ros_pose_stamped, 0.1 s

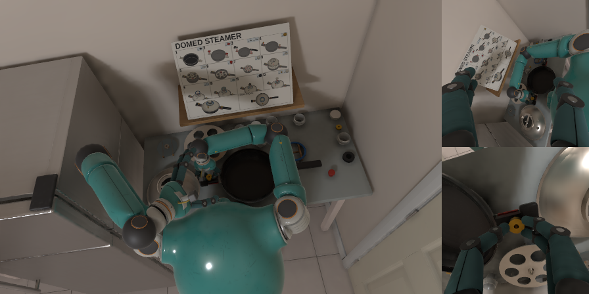R 348 44 949, -1 -1 -100, 18 98 -1, 19, tips 0 -18 145, 12 18 146, -12 17 146. L 103 10 1434, 70 -55 -45, -67 -29 -68, 126, tips 0 75 145, 12 -74 147, -12 -74 147. Base. Camera -279 -93 2178, 53 5 -85, -11 -99 -12
right_pose: {position: {x: 0.3475, y: 0.0440, z: 0.9494}, orientation: {x: -0.090, y: -0.996, z: 0.004, w: 0.006}}
right_gripper: {position: 0.0186}
right_thumb: {thumb_x: 0.0000, thumb_y: -0.0182, thumb_z: 0.1449}
right_index: {index_x: 0.0115, index_y: 0.0182, index_z: 0.1464}
right_middle: {middle_x: -0.0115, middle_y: 0.0167, middle_z: 0.1462}
left_pose: {position: {x: 0.1026, y: 0.0096, z: 1.4340}, orientation: {x: -0.613, y: 0.592, z: -0.521, w: 0.051}}
left_gripper: {position: 0.1261}
left_thumb: {thumb_x: 0.0000, thumb_y: 0.0751, thumb_z: 0.1454}
left_index: {index_x: 0.0115, index_y: -0.0741, index_z: 0.1465}
left_middle: {middle_x: -0.0115, middle_y: -0.0741, middle_z: 0.1465}
base: {forward: 0.0000, left: 0.0000, turn_left: 0.000}

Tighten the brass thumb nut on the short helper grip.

right_pose: {position: {x: 0.3468, y: 0.0433, z: 0.9484}, orientation: {x: -0.315, y: -0.949, z: 0.005, w: 0.003}}
right_gripper: {position: 0.0038}
right_thumb: {thumb_x: 0.0000, thumb_y: -0.0073, thumb_z: 0.1409}
right_index: {index_x: 0.0115, index_y: 0.0082, index_z: 0.1434}
right_middle: {middle_x: -0.0115, middle_y: 0.0088, middle_z: 0.1432}
left_pose: {position: {x: 0.1027, y: 0.0098, z: 1.4339}, orientation: {x: -0.613, y: 0.592, z: -0.521, w: 0.051}}
base: {forward: 0.0000, left: 0.0001, turn_left: 0.000}
